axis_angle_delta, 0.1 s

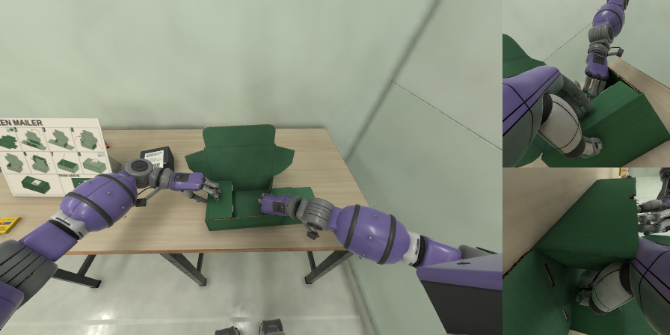R 424 -119 26, 78 -2 -62, 3 100 1, 0, tips 15 40 123, 22 54 125, 6 50 125, -10 43 56. L 421 86 81, -4 -48 -88, 8 87 -48, 38, tips 15 -20 124, 24 -74 125, 6 -73 125, -10 -40 66. Base. Camera 86 -10 571, 68 -9 -73, -14 -99 0

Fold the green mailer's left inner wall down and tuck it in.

right position: 0.0 -0.2 -1.3; rotation: 0.06 -1.00 -0.05 2.9; gripper: 0.0; thumb: 0.4 3.1 -1.6; index: -0.2 -1.6 -0.8; middle: -0.1 -1.5 -0.9; ring: 0.0 0.0 0.0
left position: 0.1 -0.4 -0.8; rotation: 1.00 -0.08 0.00 9.1; gripper: 3.8; thumb: 0.0 0.0 0.0; index: 0.0 0.1 0.0; middle: 0.0 0.0 0.0; ring: 0.0 0.0 -0.1
base: 0.0 0.0 0.0
